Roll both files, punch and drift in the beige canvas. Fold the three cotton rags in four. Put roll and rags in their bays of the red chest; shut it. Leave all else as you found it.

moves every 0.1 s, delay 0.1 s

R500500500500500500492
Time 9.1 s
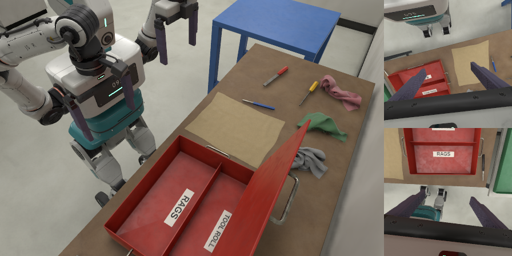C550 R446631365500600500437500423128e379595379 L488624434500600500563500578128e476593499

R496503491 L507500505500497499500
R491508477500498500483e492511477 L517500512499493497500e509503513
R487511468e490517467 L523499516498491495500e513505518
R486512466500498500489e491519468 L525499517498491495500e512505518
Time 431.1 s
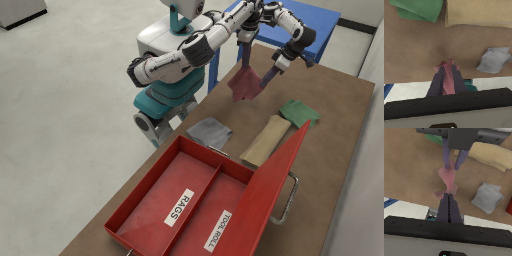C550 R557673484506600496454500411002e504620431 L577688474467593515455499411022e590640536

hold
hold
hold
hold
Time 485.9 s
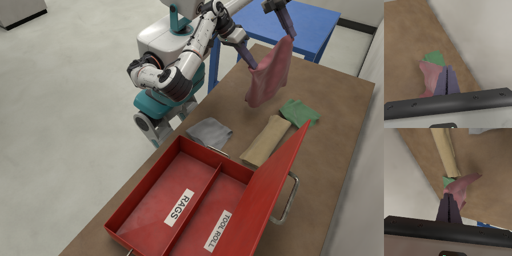C550 R560656460565576490464542583002e487630403 L600641490555573459529438427002e584628581

R500515507505499499500 L499491494509506488500
R501513507505499499500 L499491494510506488500
R502512507505499500500 L499492495512506490500e494486487
R503511507505499500500 L499493495513505492500e492484485
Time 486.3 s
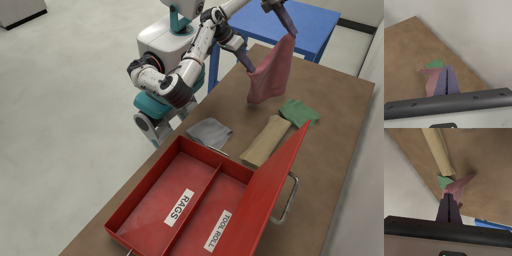C550 R560663463565576497463536586002e487635400 L600637487564568464511446416002e582623576

R505511507506499500500 L498494494514505493500e490482484
R506510508506500500500 L498494493515505493500e486479485
R506510509506500500500 L498493493515504493500e484478486
R506510511505500500500 L498493494514504492500e483480486
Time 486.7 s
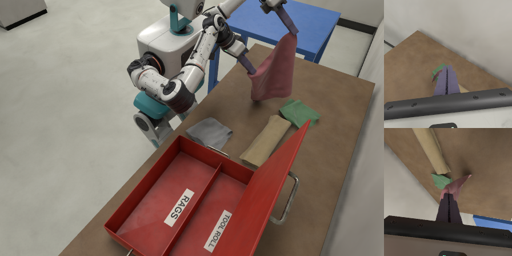C550 R562667467565576503463528588002e488639399 L599634485569568475500466406002e578615569

R507510511505499500500 L499494495514505492500e487485486
R508509510506499499500 L499495496515505493500e490488485
R508509510506500499500 L500496497515505493500e488488488
R508510510506500500500 L500497499514504493500e485487492
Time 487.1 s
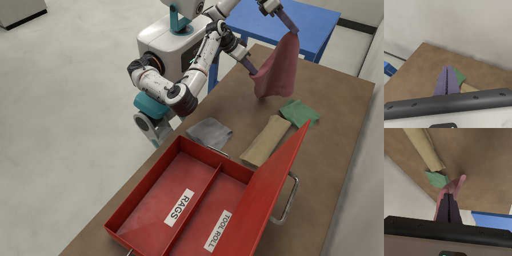C550 R565672471566575510462521590002e491643399 L599632483575564485490489401002e572608562

R511510510505500500500 L500498500508502496500
R515512508504500500500
R519513506504500499500
R520512505504500499500
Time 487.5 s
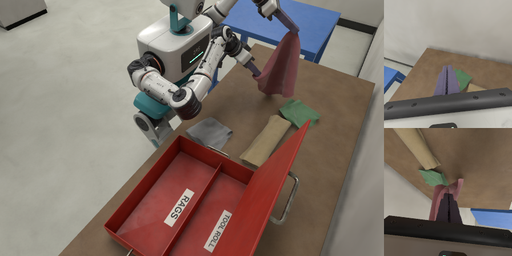C550 R570676475566574515462515591002e494647400 L599631482578562489487499401002e568604560

R517509503504500499500
R512507502504500499516
R506504501
hold
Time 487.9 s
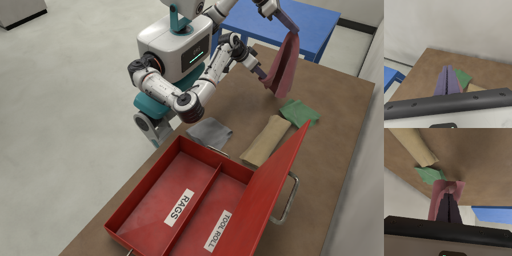C550 R578681477567572519463510592003e497652401 L599631482578562489487499401002e568604560

hold
R500500500500500500518
hold
hold
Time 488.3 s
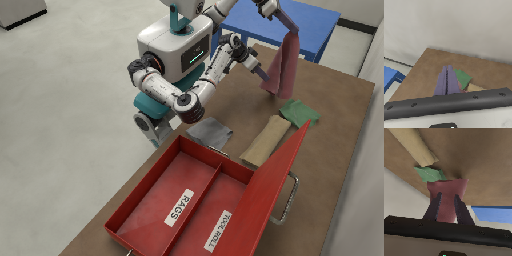C550 R578681477567572519463510592036e497653401 L599631482578562489487499401002e568604560

hold
R499499500501501500505
R496498499506505501500
R492496498511509502505
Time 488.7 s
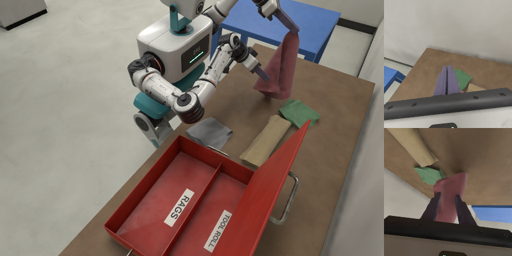C550 R577680477567572519464508593041e497653401 L599631482578562489487499401002e568604560

R486494496513510502500
R481492494514510502505
R479491493514511502500
R479491494514511503505
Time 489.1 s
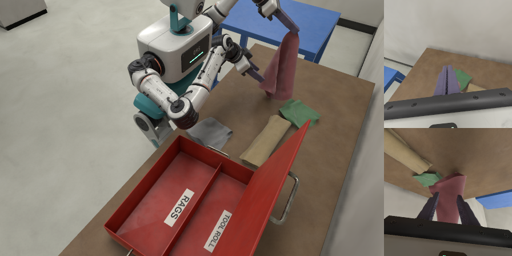C550 R571677474568569523479488597051e492655397 L599631482578562489487499401002e568604560

R482493495514510503500
R487494496512509502500
R493496498507506501500
hold
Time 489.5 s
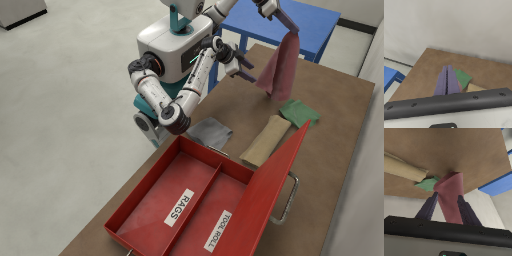C550 R563674472570567526494469595056e486657393 L599631482578562489487499401002e568604560

R500500500
hold
hold
hold
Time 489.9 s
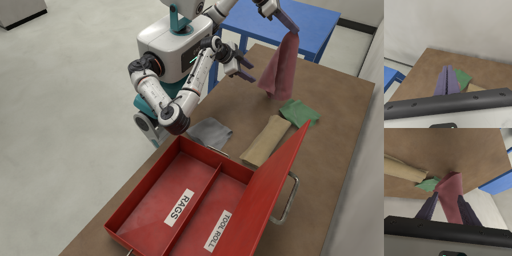C550 R563674472570567526495468595056e485657392 L599631482578562489487499401002e568604560

hold
hold
hold
hold
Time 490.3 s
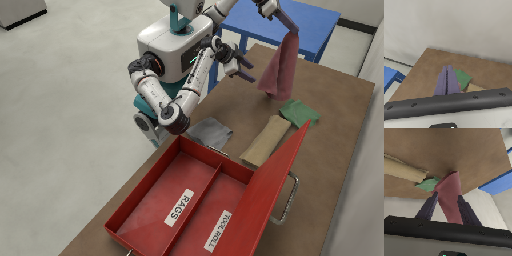C550 R563674472570567526495468595056e485657392 L599631482578562489487499401002e568604560

hold
hold
hold
hold
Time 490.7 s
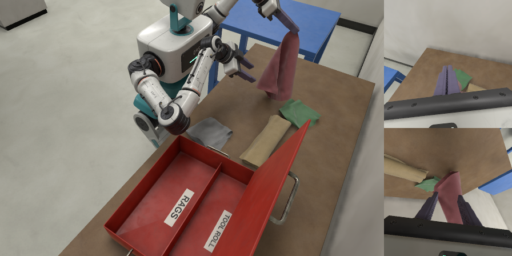C550 R563674472570567526495468595056e485657392 L599631482578562489487499401002e568604560

hold
hold
hold
hold
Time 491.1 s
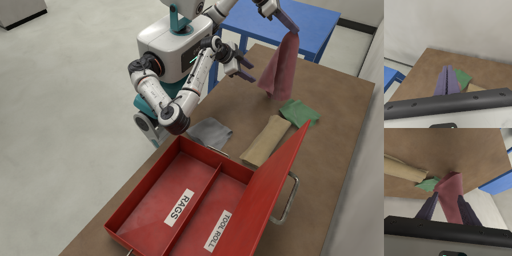C550 R563674472570567526495468595056e485657392 L599631482578562489487499401002e568604560

hold
hold
hold
hold
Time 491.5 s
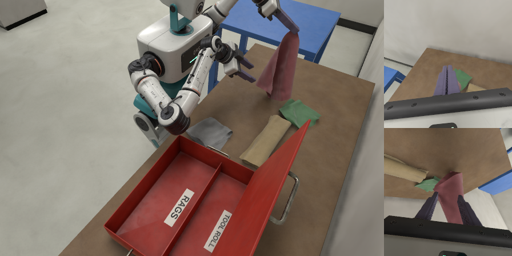C550 R563674472570567526495468595056e485657392 L599631482578562489487499401002e568604560

hold
hold
hold
hold
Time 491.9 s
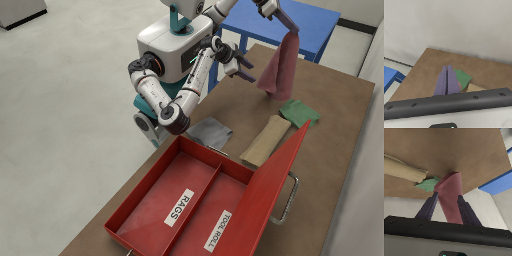C550 R563674472570567526495468595056e485657392 L599631482578562489487499401002e568604560

hold
hold
hold
hold
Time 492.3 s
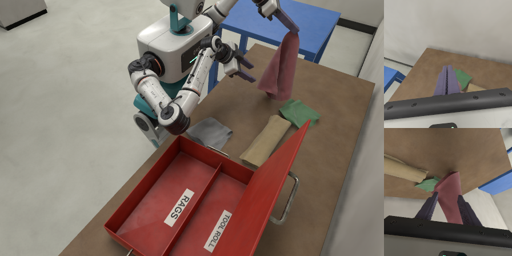C550 R563674472570567526495468595056e485657392 L599631482578562489487499401002e568604560

hold
hold
hold
hold
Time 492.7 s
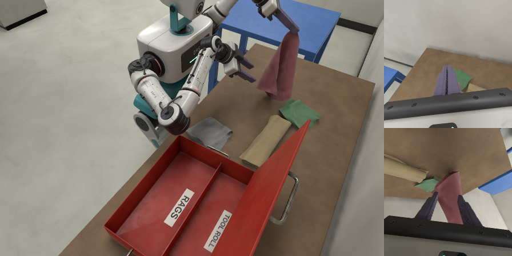C550 R563674472570567526495468595056e485657392 L599631482578562489487499401002e568604560

hold
hold
hold
hold
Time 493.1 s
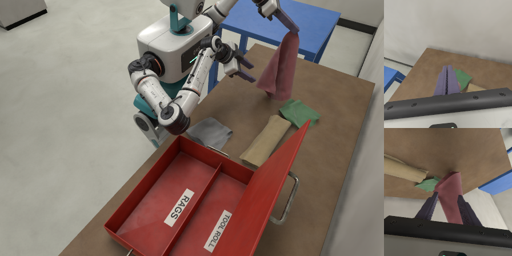C550 R563674472570567526495468595056e485657392 L599631482578562489487499401002e568604560

hold
hold
hold
hold
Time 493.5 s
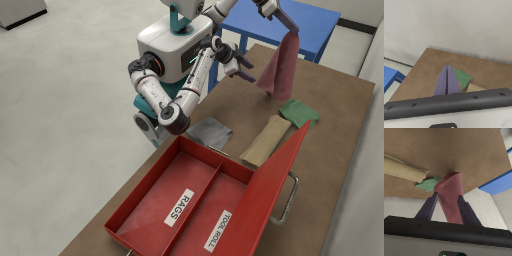C550 R563674472570567526495468595056e485657392 L599631482578562489487499401002e568604560

hold
hold
hold
R499501498507503504500 L500500500501501500500
R497502496513506508500
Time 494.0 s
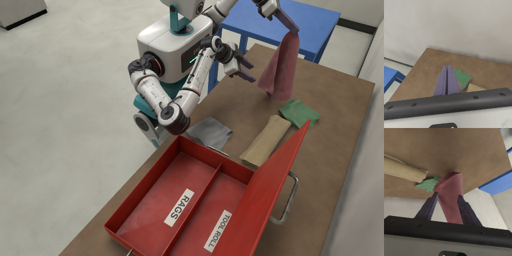C550 R563674472570567526495468595056e485657392 L599631482578562489487499401002e568604560

R496502494514507509500 L499499500500502500500
R496501494514507509500e491506495 L498499501500503500500
R495501494514507508500e488506494 L498499501500504500500
R495502493514507508500 L498499501500505500500
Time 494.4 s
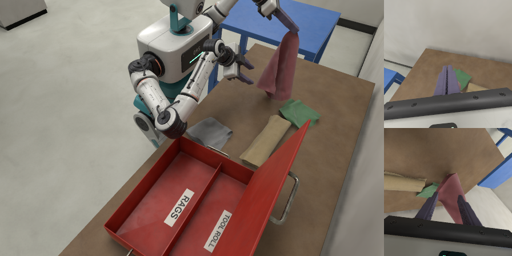C550 R562675470564569534509450586056e482661390 L598631483577562487484499401002e568605561

R495502492514507509500 L498498501500506500500
R495502492514507509500 L498498501500507500500
R495502492513507509500 L498498501500507500500
R496501492513506508500 L498498500500508500500
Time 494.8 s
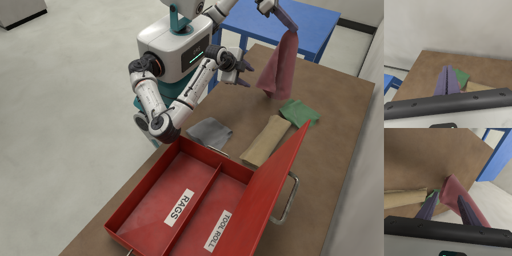C550 R559676467560569542525435571056e477665388 L598630483576562480475499403002e570606566

R497501492514506508500 L498498501500509500500
R497502493514507509500 L497498501501509500500
R497502494514507509500 L497498501500509500500
R498501495514507509500 L497498501500509500500
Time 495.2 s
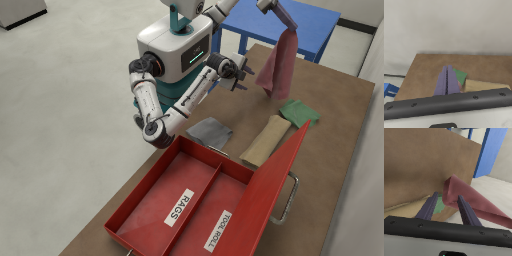C550 R558676463555566550541426553056e472669386 L597629483573562471463500407002e572609571

R500501496514507509500 L497498501500509501500
R501502498513507509500 L497498501500510501500e502507514
R502503499512506511500 L497498501500510500500
R502504500511505513500 L497497502500510500500
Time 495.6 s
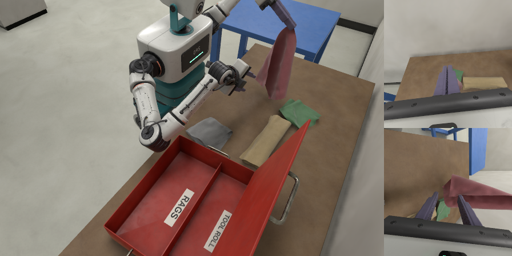C550 R558677462552562558556423531056e469673386 L595628484568562460450499413002e573612577

R504505501510505514500 L498497501500510500500
R505505502510505515500e510499503 L497498501500509500500
R506505502510505515500e510499503 L497498501500509500500
R506506503510504515500e512499504 L497498501500509500500
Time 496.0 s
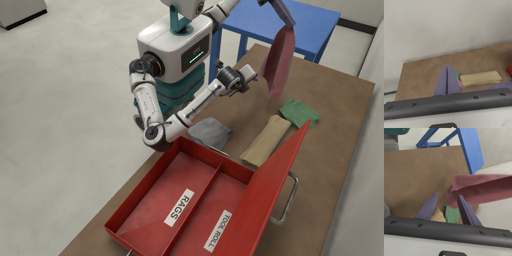C550 R559679462544562565574434514056e472674387 L594627484561562451438499422002e575616582

R507506504510504514500 L498498501500509500500
R507506504510505514500 L498498501500508500500
R507506504510505515500 L497498501500507500500
R508506505510505515500 L497498501500507500500
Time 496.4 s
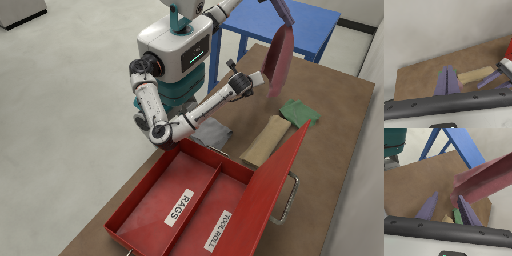C550 R562681463535560572587451499056e477675389 L593626485554562443428499431002e576620586

R508505505510505515500 L498499501500506500500
R507504504510505514500 L499499500500505500500
R506504504510505514500 L499499500500505500500
R506504504510505514500 L499499500500504500500
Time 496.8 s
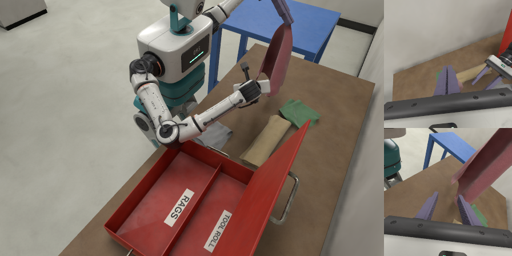C550 R565683465528556578595471488056e482677391 L592626485549562439423499437002e577623588

R505503504510505515500 L499499501500502500500
R503502502509505514500 L499499500500501500500
R502501501506503508500e500500500
L500500500
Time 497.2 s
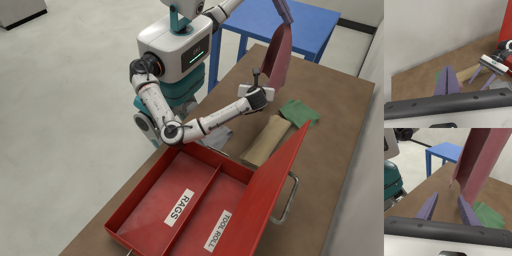C550 R567685467521548585597498477056e485680393 L591625485546562437420499440002e578624589

hold
hold
hold
hold
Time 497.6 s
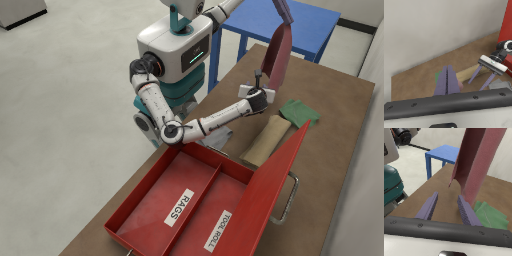C550 R568685467521547586597501476056e485679393 L591625485546562437420499440002e578624589

hold
hold
hold
hold
Re500495499
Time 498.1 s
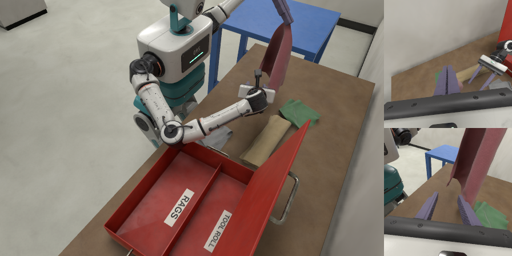C550 R568685467521547586597500476056e485679393 L591625485546562437420499440002e578624589

Re497486496
Re495479494
Re496478495
Re496477496
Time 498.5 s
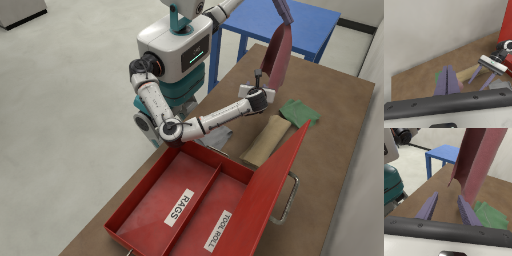C550 R568685467521547586597500476056e483674391 L591625485546562437420499440002e578624589

Re495476496
Re497478498 Le500501501
hold
hold
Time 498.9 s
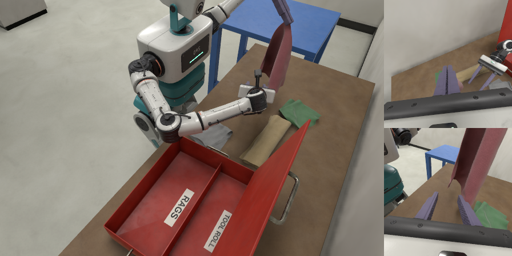C550 R568685467521547586597500476056e482664390 L591625485546562437420499440002e578624589

hold
hold
hold
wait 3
R501501506500500500495
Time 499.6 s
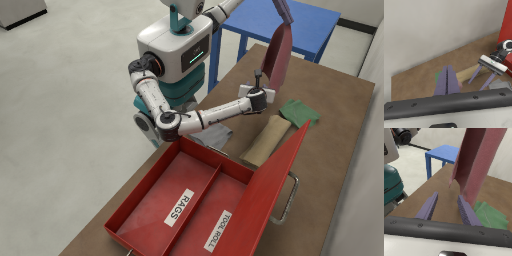C550 R568685467521547586597500476056e482663390 L591625485546562437420499440002e578624589

R503502513500500500491e508508503
R505503518
R506504519500500500486
R505504519
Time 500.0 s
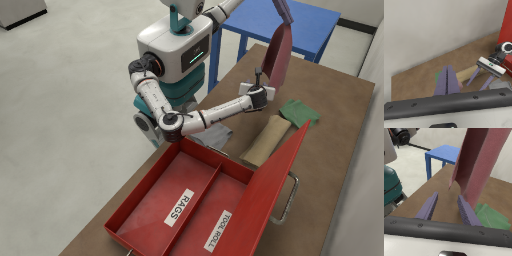C550 R569686472521547586597500476048e484665391 L591625485546562437420499440002e578624589

R505504519500500500496
R505504518
R505505516500500500496
R504505514
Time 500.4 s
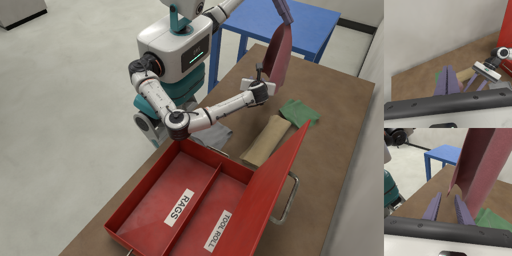C550 R571688480521547586597501476038e489666394 L591625485546562437420499440002e578624589

R503504511e505498503
R501502507
hold
hold
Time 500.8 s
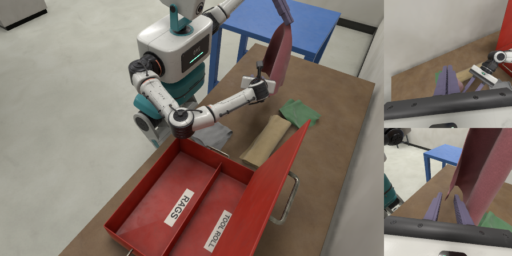C550 R573689485521547586597501476034e491666396 L591625485546562437420499440002e578624589

R500500499500500500488
hold
hold
hold
hold
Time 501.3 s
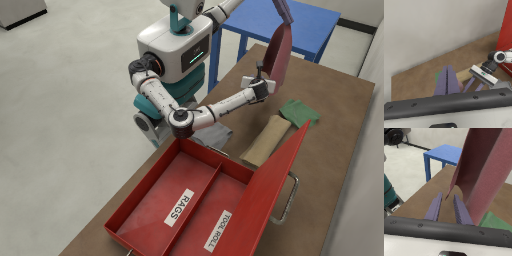C550 R573689485521547586597501476022e491666395 L591625485546562437420499440002e578624589

hold
R500500500500500500488
hold
R500500500500500500490
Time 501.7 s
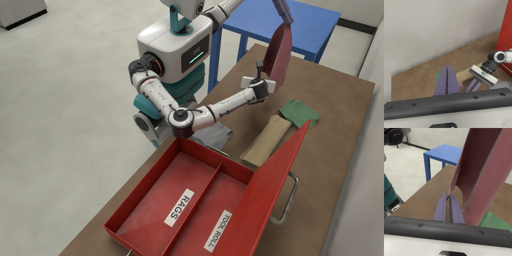C550 R573689485521547586597501476010e491666395 L591625485546562437420499440002e578624589

hold
hold
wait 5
R499497496496503498500 L501502501498496504500
R498495492493505496500 L503504502495492508500
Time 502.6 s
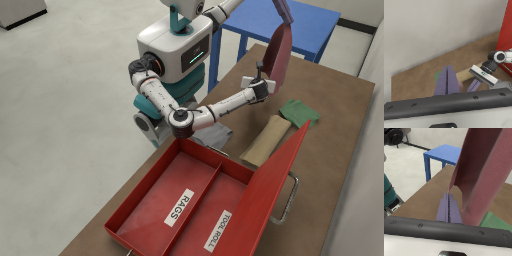C550 R573689485521547586597501476002e491666395 L591625485546562437420499440002e578624589

R497493489491505495500 L503505502495491509500
R497492488491505495500 L504506503495490509500
R496491487491505496500 L504507503495490509500e498500504
R495490487492505496500 L504507503494490509500
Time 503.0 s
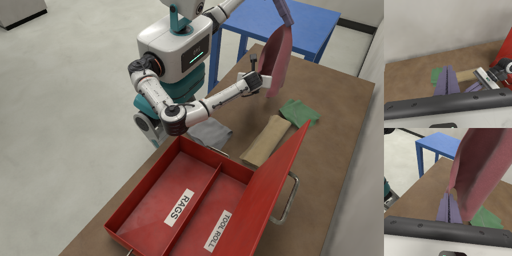C550 R571686480532557576594489469002e486658393 L593628486547564439431483429002e578625589

R495489486492505495500 L504506503494490509500
R495489485491505495500 L505507503495490509500
R495489485491506496500e484478498 L505508503495490509500
R496489486491506496500e484477499 L505508503495490509500
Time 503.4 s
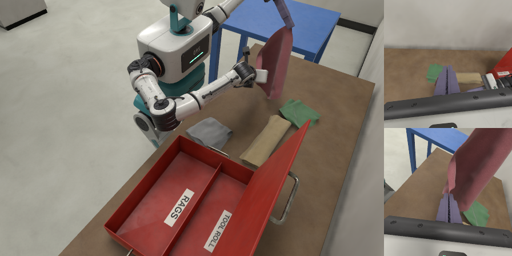C550 R569681474542563565590478463002e479650390 L595631488547565441446468422002e578625590

R496488486491505495500e484479500 L505508503495490509500
R496488486491505496500 L505508503495489509500
R497487487491505496500 L504507502495489509500
R498487488491505496500 L504507502495490509500
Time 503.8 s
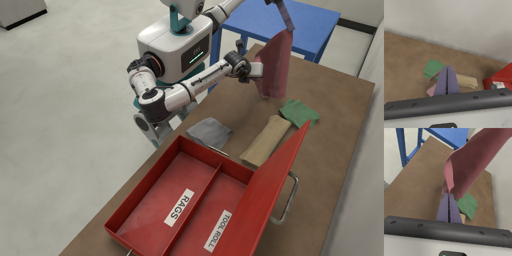C550 R567676467551568552585467459002e472641390 L597635489547567443465455418002e578627591

R499487488490506498500 L505508502495489508500
R500486487488507500500 L505508503495488507500
R500485487486508501500 L505508503496487507500
R500483487486508501500 L505509502496487507500
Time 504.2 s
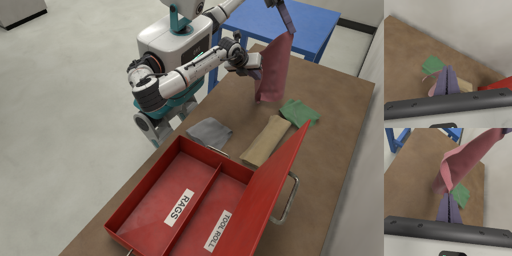C550 R567671463556573538581459458002e469632393 L599638490549568446482447417002e578627591

R500482486486508500500 L505509501496487507500e499496498
R501481486486507500500 L505509501496487507500e498496498
R501481487487507501500e502474521 L505509502496487507500e500497497
R501481487487508501500 L506509502496487507500
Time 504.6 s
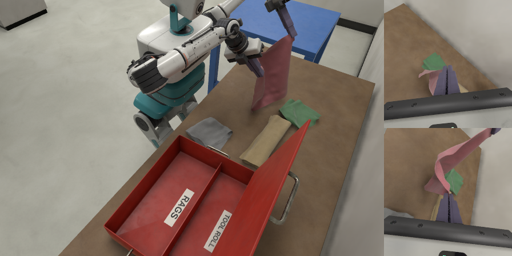C550 R567661456559580512576450459002e469621400 L602642491552571452508441420002e578626590

R501481487486508501500 L505509501496487507500
R501482487486507501500 L504508501496487507500
R501484488486507501500 L504508502496487507500
R501485489486508500500 L504507502496487507500
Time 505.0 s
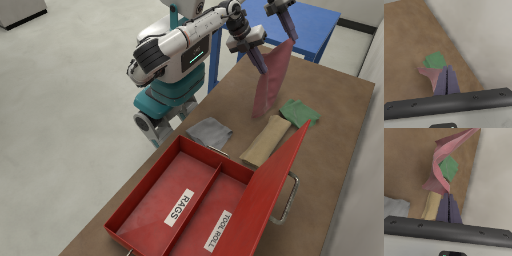C550 R567654451557581492573444461002e471611410 L603645491553574457527438426002e579625588

R501487490486508500500 L503506501496487507500
R500489492488507501500 L502505501496488507500
R500494495493504500500 L501503501497492504500
hold
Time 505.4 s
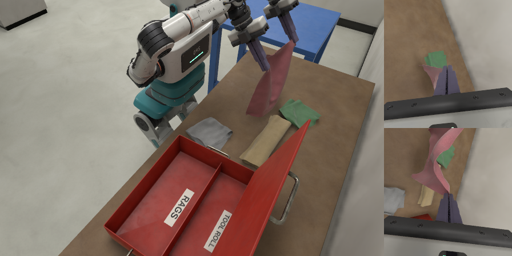C550 R567648446554578468569437465002e473604420 L605648492552577463549438439002e579624586

R499500499499500500500 L500500499500500500500
hold
L500500500
hold
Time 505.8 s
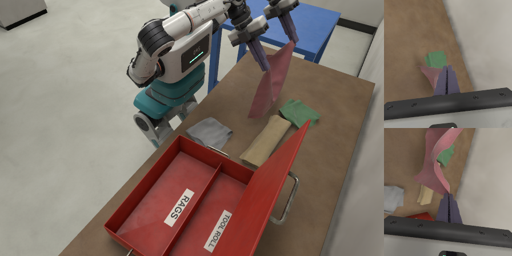C550 R567648446554577467569437465002e474603421 L605649492552577464549438439002e579624586

hold
hold
hold
hold
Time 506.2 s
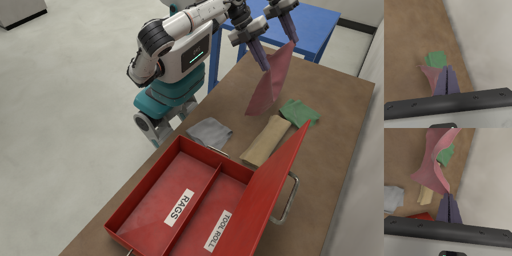C550 R567648446554577467569437465002e474603421 L605649492552577463549438439002e579624586

hold
hold
hold
hold
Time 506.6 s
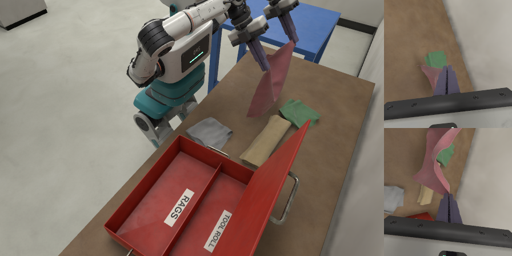C550 R567648446554577467569437465002e474603420 L605649492552577463549438439002e579624586

hold
hold
hold
hold
